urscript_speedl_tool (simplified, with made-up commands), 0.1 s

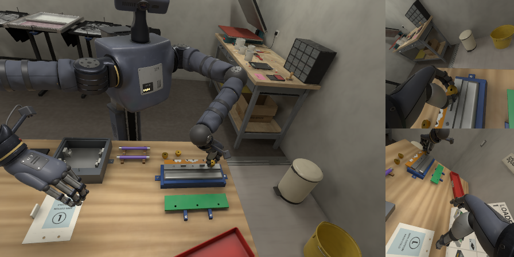R -279 474 295, 0 100 0, 100 0 -8, 96, tips 15 -12 123, 21 106 124, 4 106 125, -13 107 122, -28 104 102. L 161 601 553, 1 100 -1, -67 0 -74, 19, tips 14 -29 124, 24 -65 125, 6 -63 125, -10 -43 56, -22 -42 51. Base. Camera 670, 8 61 78, 99 -13 0

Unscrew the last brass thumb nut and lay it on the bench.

right: speedl(in_tool([0.000, 0.000, 0.000, 0.00, 0.00, 0.00]), a=5)
right: rq_move(0)
right: set_thumb([0.000, 0.000, 0.000])
right: set_index([0.000, 0.000, 0.000])
right: set_middle([0.000, 0.000, 0.000])
right: set_ring([0.000, 0.000, 0.000])
right: set_little([0.000, 0.000, 0.000])
left: speedl(in_tool([0.000, 0.000, 0.000, 0.00, 0.00, 0.00]), a=5)
left: rq_move(243)
left: set_thumb([0.000, 0.000, 0.000])
left: set_index([0.000, 0.000, 0.000])
left: set_middle([0.000, 0.000, 0.000])
left: set_ring([0.000, 0.000, 0.000])
left: set_little([0.000, 0.000, 0.000])
set_base([0.000, 0.000, 0.00])
